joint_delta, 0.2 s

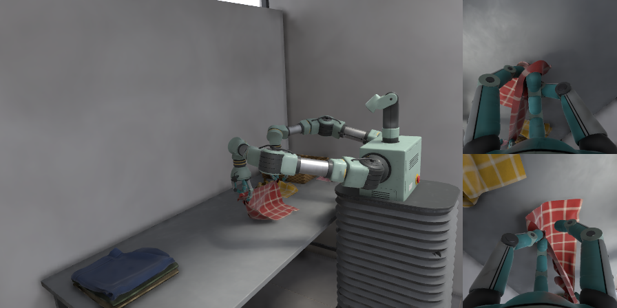R joints 108 0 -106 59 -99 102 73, 575 32 931, 0 0 -100, -66 75 0, 19, tips 0 -3 144, 31 18 146, -9 10 146. L joints 108 43 -105 76 -113 110 46, 573 331 929, -1 0 -100, 63 78 0, 37, tips 0 -15 131, 31 -18 147, 28 8 115. Torso joints 253. Base. Camera -368 1459 1492, 64 -73 -24, -76 -64 -8

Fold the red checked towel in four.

R500501499500499501497484t500506496i500500500m511489493 L500502500499500500496507t500492491i500500500m500508494 B500500500
